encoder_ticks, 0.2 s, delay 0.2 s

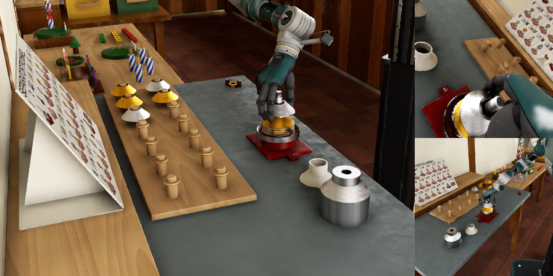R joints 25 48 -63 122 9 -71 72, 428 -100 96, 1 7 -100, 100 -1 1, 74, tips 16 4 125, 24 93 125, 6 92 125, -10 40 64, -22 39 58. Torso joints 824. Base. Camera 1467 656 615, -65 -63 -42, -68 73 -4
2333,2596,1332,3442,2152,1238,2872,74,16,4,125,24,93,125,6,92,125,-10,40,64,-22,39,58,824,0,0,2048

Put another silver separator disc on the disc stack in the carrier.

2323,2591,1322,3418,2132,1262,2879,70,16,6,125,24,92,125,6,91,125,-10,40,64,-21,39,58,824,0,0,2048
